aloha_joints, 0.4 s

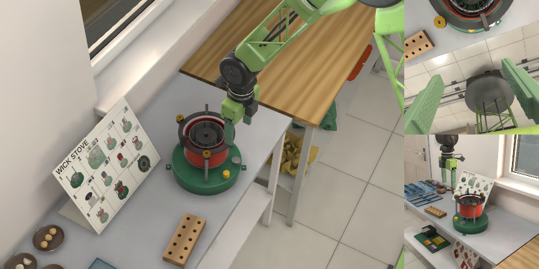R joints 5 27 123 0 30 0, 685 -51 284, 0 0 -100, -8 -100 0, 80. Torso joints 609. Base. Camera 246 886 1445, 33 -57 -75, -86 -51 0
[0.081, 0.477, 2.143, -0.001, 0.523, -0.001, 0.77, 0.609, 0.000, 0.000, 0.000]

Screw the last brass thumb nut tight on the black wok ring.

done
